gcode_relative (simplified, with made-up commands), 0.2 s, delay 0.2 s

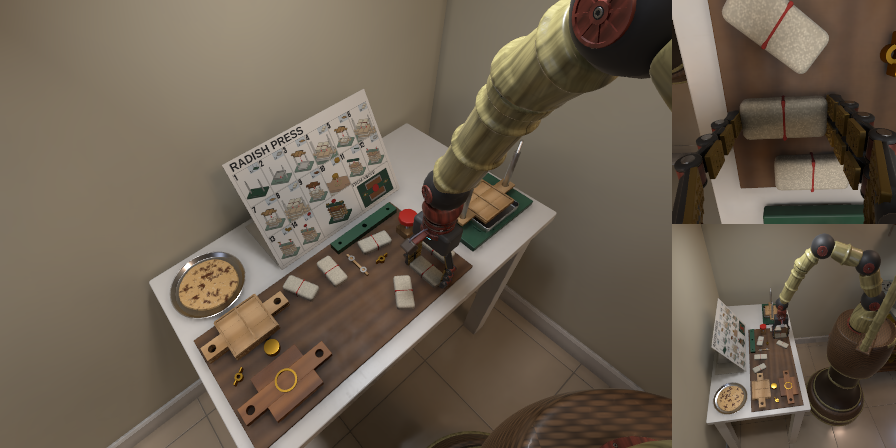R 511 175 30, 0 0 -100, 78 62 0, 84. Camera 47 335 801, 62 6 -78, -1 -100 -8

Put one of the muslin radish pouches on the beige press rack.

G91 G1 X0.3 Y0.0 Z4.3 A0.0 B0.0 C0.0 S80.2
